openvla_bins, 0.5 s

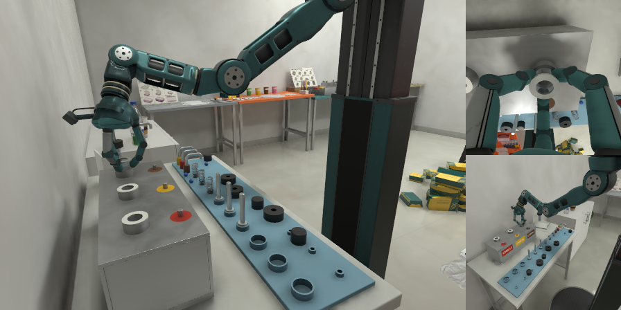R -268 19 654, 1 94 34, 14 -34 93, 25, tips 0 -20 152, 19 11 151, -17 10 152. Base. Camera 376, -4 -95 -31

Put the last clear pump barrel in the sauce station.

128 128 128 128 128 128 51 128 120 131 137 134 132 118 133 132 128 128 128
